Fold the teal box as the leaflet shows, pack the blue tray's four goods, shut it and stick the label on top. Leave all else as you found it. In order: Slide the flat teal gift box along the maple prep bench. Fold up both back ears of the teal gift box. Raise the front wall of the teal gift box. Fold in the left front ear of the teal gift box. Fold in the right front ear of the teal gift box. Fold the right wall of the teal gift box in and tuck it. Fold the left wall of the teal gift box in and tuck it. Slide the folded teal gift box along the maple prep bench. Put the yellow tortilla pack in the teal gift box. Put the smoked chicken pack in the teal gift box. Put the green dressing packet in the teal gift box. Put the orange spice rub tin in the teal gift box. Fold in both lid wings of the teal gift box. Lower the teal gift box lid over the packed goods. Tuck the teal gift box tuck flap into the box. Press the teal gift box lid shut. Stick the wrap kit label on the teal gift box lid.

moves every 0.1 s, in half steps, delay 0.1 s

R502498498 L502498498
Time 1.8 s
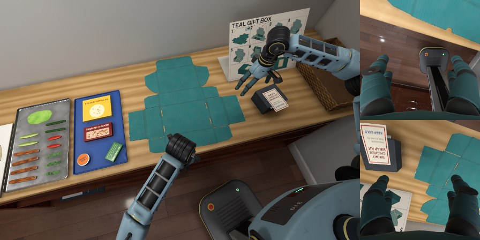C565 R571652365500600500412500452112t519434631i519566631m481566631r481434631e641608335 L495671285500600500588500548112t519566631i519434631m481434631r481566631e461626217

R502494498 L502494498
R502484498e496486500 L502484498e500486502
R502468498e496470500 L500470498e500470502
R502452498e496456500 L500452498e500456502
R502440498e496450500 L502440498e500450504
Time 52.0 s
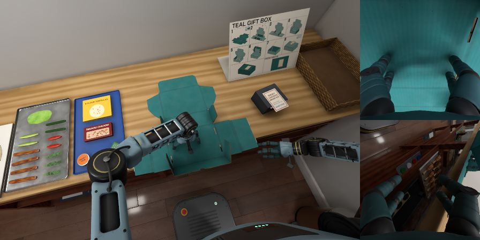C565 R595715308422561510439421508068t518458631i519542631m481542631r481458631e643611271 L499699316500600500402500478107t518562631i519438631m481438631r481562631e447613269

R478464495
R488450499
R488440499
R484430499500490500500 Lt500498501
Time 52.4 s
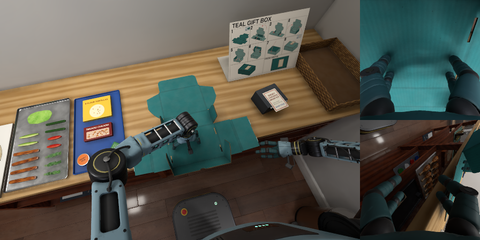C565 R592708307422562510439421508068t518458631i519542631m481541631r481458631e647606268 L499699316500600500402500478108t519562631i519438631m481438631r481562631e447613269

R478422501500482500500 Lr500499500
R476428501500476500500
R474438501500474502500m500502500
R476448501500474502500 Li500500499m500502501
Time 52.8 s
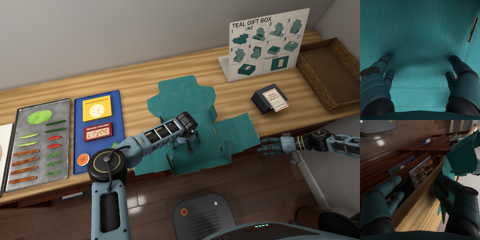C565 R588694307421562500438421499068t518458631i519542631m481541631r481458631e650600264 L499699316500600500402500478108t518562631i519438631m481438631r481562631e447613269

R474452503500474500500m500503499
R472452501500474496500
R466450502500474494500
R464450502502474492500 Lt500498501i500499501
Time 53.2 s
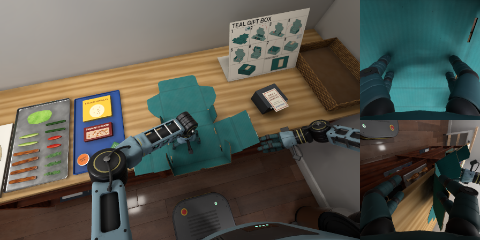C565 R584686307424563488438423490068t518458631i519542631m481542631r481458631e650599264 L499699316500600500402500478108t518562631i519438630m481438631r481562631e447613269

R460450502502474490500
R446444501503480488500
R430436501503486484500
R414436502505496482500 Lr500500501
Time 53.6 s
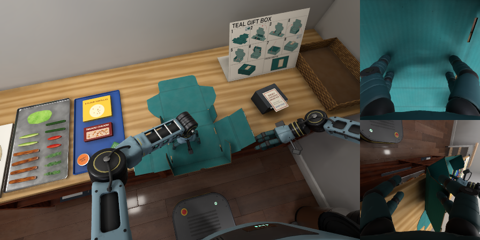C565 R576678307429568481434427482068t518458631i519542631m481542630r481458631e649597265 L499699316500600500402500478108t519562631i519438631m481438631r481562631e447613269

R406444500505502482500m500503501e489486527
R404456500505506482500e482482539 Lt500499501
R406468498503506484500
R412478496503506484500
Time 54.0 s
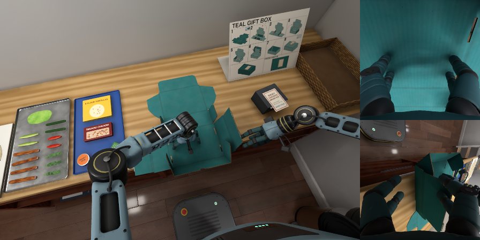C565 R561670308437576484426436481068t518458631i519542631m481543631r481458631e647594271 L499699316500600500402500478108t519562632i519438631m481438631r481562631e447613269

R424486496503506486500 Lr500499500
R466492502503504488500m500501500 Lt500498500i500504501m500505501r500496501
R512494507502502490500 Lt500494501i500510502m500510502r500490502
R555494513502502492500 Lt500493502i500512503m500513503r500488503
